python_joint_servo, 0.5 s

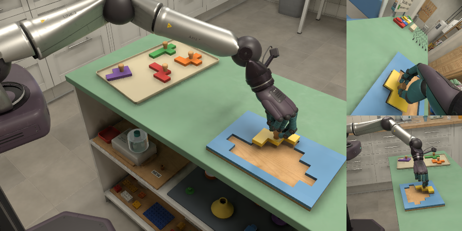R joints -4 84 -69 58 52 42 35, 669 -346 64, 1 -1 -100, 26 -97 1, 14, tips 15 32 124, 23 60 125, 6 62 125, -10 43 56, -22 42 51. Torso joints 727. Base. Camera 88 -777 676, 39 67 -63, 85 -53 -4
arm.servo_j([-0.068, 1.465, -1.197, 1.015, 0.910, 0.736, 0.619])
arm.gripper.move(0.014)
arm.move_thumb(0.015, 0.032, 0.124)
arm.move_index(0.023, 0.060, 0.125)
arm.move_middle(0.006, 0.062, 0.125)
arm.move_ring(-0.010, 0.043, 0.056)
arm.move_little(-0.022, 0.042, 0.051)
torso.move(0.727)
base.move(0.000, 0.000, 0.000)

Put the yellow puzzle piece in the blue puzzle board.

arm.servo_j([-0.064, 1.492, -1.198, 1.003, 0.926, 0.729, 0.632])
arm.gripper.move(0.000)
arm.move_thumb(0.015, 0.043, 0.121)
arm.move_index(0.022, 0.055, 0.123)
arm.move_middle(0.006, 0.057, 0.123)
